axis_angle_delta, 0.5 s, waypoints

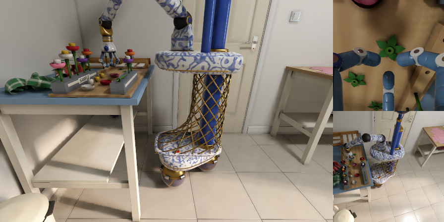R 515 40 864, -1 0 -100, 94 -35 -1, 26, tips 0 -21 133, 18 11 132, -18 10 132. Base. Camera 167 1120 1015, -1 -92 -39, -100 1 1

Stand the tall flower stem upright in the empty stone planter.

position: 0.3 -0.1 -4.5; rotation: -0.02 -1.00 0.07 0.5; gripper: 2.6; thumb: 0.0 0.0 0.0; index: 0.0 0.0 0.0; middle: 0.0 0.0 0.0
